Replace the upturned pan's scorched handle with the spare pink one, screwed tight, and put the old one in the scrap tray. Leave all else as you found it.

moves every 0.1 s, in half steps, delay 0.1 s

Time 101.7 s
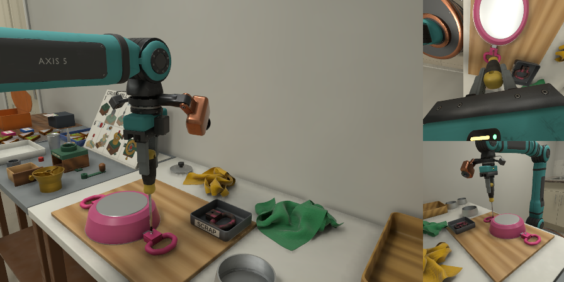C517 R466568399499600501536500593031

R496502499500630502500
R498502500500630502500
R498502500500630502500
R498502500500630502500
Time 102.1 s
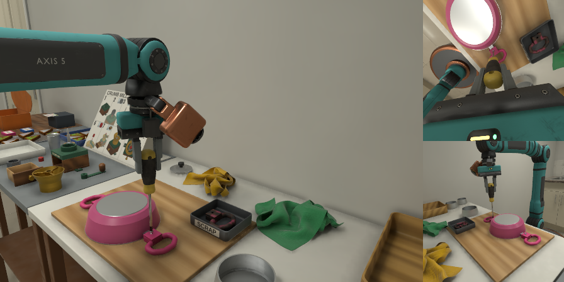C517 R465568399500600501592500539031

R498502500500622500500
R498496498500578500500
R498490498500522500500
R498488498502454502500
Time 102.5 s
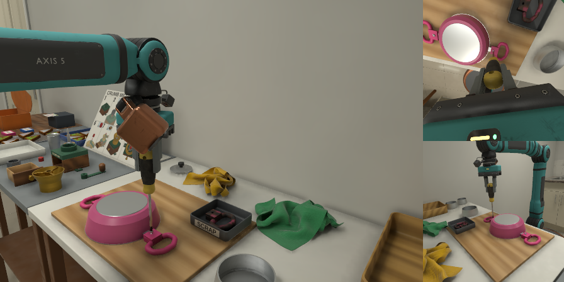C517 R465568399500600500597500477031

R498490498502406500500
R498496498500378500500
R500496498500372498500
R500496498500370498500
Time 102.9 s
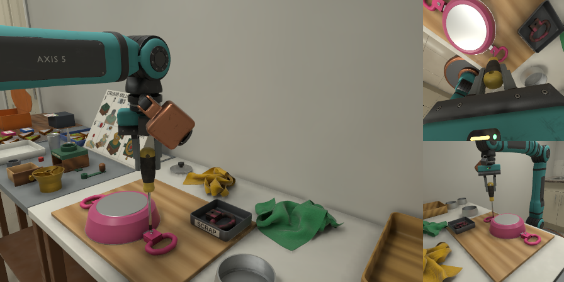C517 R465567399499600500595501533031

R500496500500368500500
R498498500500368500500
R498498500500368500500
R498498498502368500500
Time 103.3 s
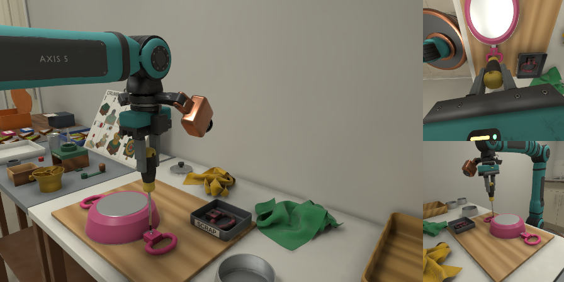C517 R465567399499600499541501591031

R498496498502368500500
R500496498502370500500
R500496500502370500500
R498498500502368500500
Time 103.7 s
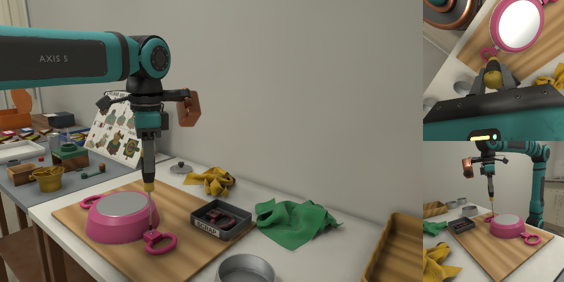C517 R465567399500600499461501592031

R498498500500368500500
R498498498500368500500
R498496498500368500500
R498498498500368500500
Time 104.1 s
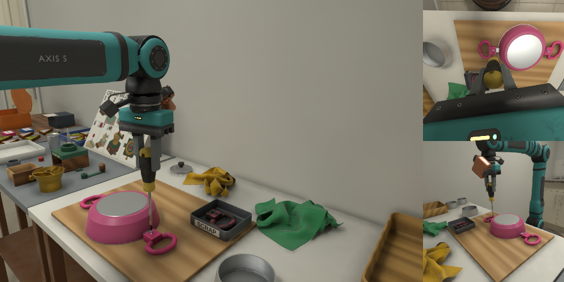C517 R465567399500600499406501535031

R498496498500368500500
R498498498500368502500
R498496498500368502500
R498498498500370500500
